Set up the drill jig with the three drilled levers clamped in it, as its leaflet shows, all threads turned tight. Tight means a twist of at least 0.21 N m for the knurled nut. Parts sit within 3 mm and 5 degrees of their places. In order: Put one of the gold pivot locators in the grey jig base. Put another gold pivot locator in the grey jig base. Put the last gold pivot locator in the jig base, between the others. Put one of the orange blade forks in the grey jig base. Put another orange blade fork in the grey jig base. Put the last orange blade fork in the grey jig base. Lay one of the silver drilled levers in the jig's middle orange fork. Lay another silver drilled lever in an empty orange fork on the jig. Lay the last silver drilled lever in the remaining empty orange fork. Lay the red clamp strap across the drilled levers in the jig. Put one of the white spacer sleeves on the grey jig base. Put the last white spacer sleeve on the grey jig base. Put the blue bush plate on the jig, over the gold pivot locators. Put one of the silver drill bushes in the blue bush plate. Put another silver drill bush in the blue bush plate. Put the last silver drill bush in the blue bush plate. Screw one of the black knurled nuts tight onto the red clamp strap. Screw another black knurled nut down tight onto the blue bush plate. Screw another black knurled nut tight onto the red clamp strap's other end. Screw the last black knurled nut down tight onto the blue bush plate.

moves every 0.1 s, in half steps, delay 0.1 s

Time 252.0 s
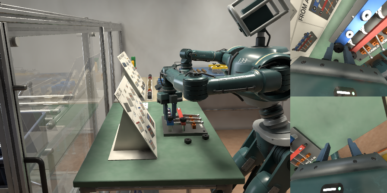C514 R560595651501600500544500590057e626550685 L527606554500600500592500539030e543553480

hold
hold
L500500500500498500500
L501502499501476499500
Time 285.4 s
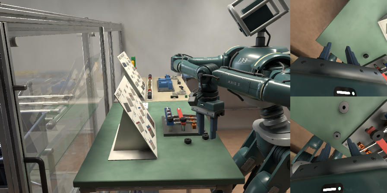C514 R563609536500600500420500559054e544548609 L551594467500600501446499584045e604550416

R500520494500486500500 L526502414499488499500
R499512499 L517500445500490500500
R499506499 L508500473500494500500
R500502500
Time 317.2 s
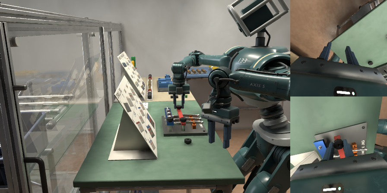C514 R543609606501600500599499490030e578549671 L556595451500600500439500579045e622547415

hold
hold
R500500500
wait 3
R500500500500500500510
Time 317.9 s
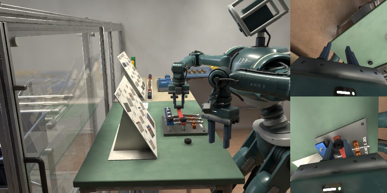C514 R543609606501600500598499482030e578550671 L556595451500600500439499579045e622547415

R500500500500500500509
hold
R501500499500478500500
R503500497500448500500
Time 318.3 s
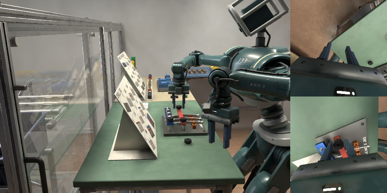C514 R543609606501600500598499482039e578550671 L556595451500600500439499579045e622547415

R503500497500418500500
R500500500500396500500
R500500500500382500500
R500500500500380500500e499496501
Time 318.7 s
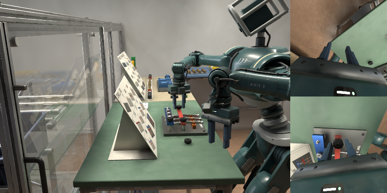C514 R543609605501600500594499535039e578550671 L556595451500600500439499579045e622547415

R500500500500380500500
R500500500500378500500
R500500500500378500500
R500500500500380500500e499496501
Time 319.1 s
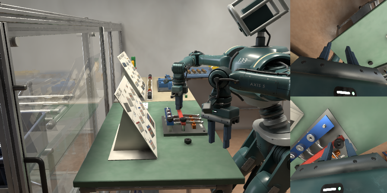C514 R543609605501600500533499594039e578550671 L556595451500600500439499579045e622547415

R500500500500380500500
R500500500500378500500
R500500500500378500500
R500500500500378500500e499496501
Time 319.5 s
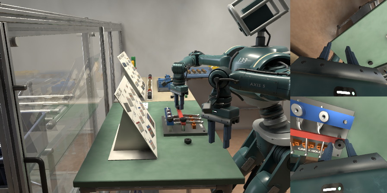C514 R543609605501600501449500586039e578550671 L556595451500600500439499579045e622547415

R500500500500380500500
R500500500500380500500
R500500500500378500500
R500500500500378500500e500496500 Le501500501
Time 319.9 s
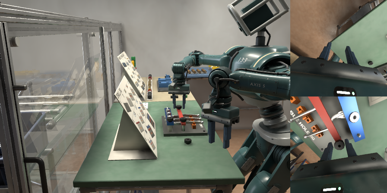C514 R543609605500600501401500516039e578549671 L556595451500600500439499579045e622547415

R500500500500380500500
R500500500500380500500
R500500500500378500500
R500500500500378500500e500496500 Le500502500
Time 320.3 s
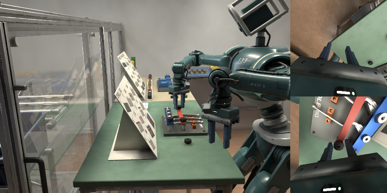C514 R543609605500600500432500427039e578549671 L556595451500600500439499579045e622547415

R500500500501380499500
R500500500500380500500
R500500500500394500500
R500500500500418500500
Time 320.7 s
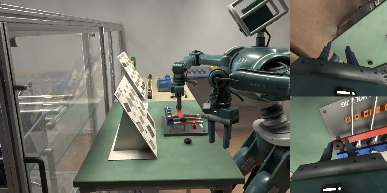C514 R543609605500600500502500400039e578549671 L556595451500600500439499579045e622547415

R500500500500450500500
R500500500500478500500
hold
hold
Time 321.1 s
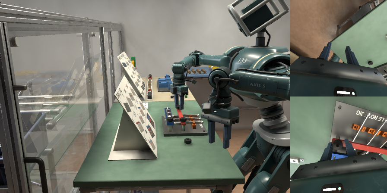C514 R543609605500600500542500409039e578550671 L556595451500600500439499579045e622547415

R500500500500502500461
hold
R501500499500500500500
hold
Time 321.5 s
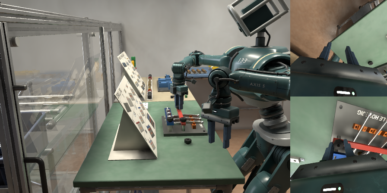C514 R543609606500600500541500409032e578549671 L556595451500600500439499579045e622547415

R501500496500508500500
R501500496500534500500e499494499
R501500496499566499500
R501500496499594499500
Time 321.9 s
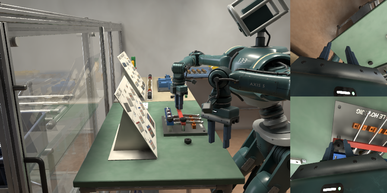C514 R543609606500600500532500405031e578549671 L556595451500600500439499579045e622547415

R501500496499610499500
R501500496499618499500e500498500
R503500494499620499500
R503500494499620499500
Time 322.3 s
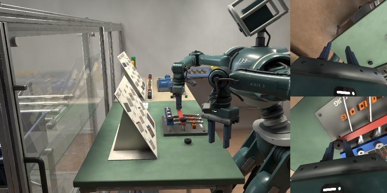C514 R543609606500600501460501408031e578549671 L556595451500600500439499579045e622547415

R501500496497620500500
R501500496497620500500e503498500
R501500496497620500500
R501500496499618501500
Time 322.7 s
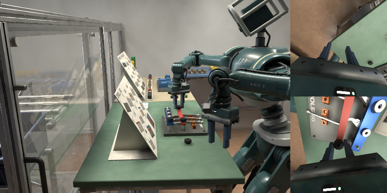C514 R543609606501600501404501470031e578549671 L556595451500600500439499579045e622547415

R503500494499618501500
R501500496499620501500e504498501
R501500496499620501500
R501500496499620501500
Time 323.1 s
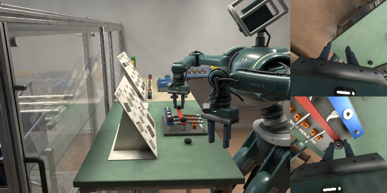C514 R543609606501600500415501552031e578549671 L556595451500600500439499579045e622547415

R501500496499614501500
R501500496499594501500
R501500496499574501500e499498501
R501500496499564501500
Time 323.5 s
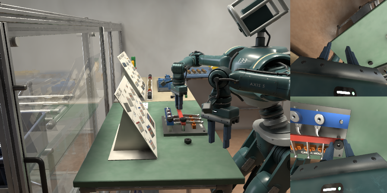C514 R543609606501600500476500597031e578550671 L556595451500600500439499579045e622547415

R501500496500560500500
R501500496500560500500
R501500496500560500500
R501500496500560500500
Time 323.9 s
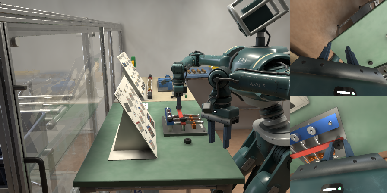C514 R543609606501600500520500598031e578550671 L556595451500600500439499579045e622547415

R501500496500554500500e497496500
R501500496500540500500
R500500500500496500500
hold
